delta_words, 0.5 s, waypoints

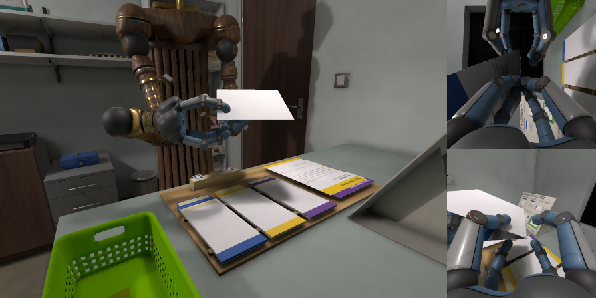R -2 79 586, 100 0 3, 2 70 -71, 70, tips 0 -45 179, 45 0 179, 0 45 179, -44 0 179. L 39 85 672, 4 -4 -100, -71 70 -6, 0, tips 0 8 179, 10 -1 179, 0 -11 179, -10 -1 179. Base. Camera 330, -1 26 96, 100 2 0

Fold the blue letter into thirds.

R down 2 tipaway 3 close 40t500523500i478500500m500480500r520500500 L right 0 tipaway 0 close 1t498479486i473502482m501529481r530499478 B500500500
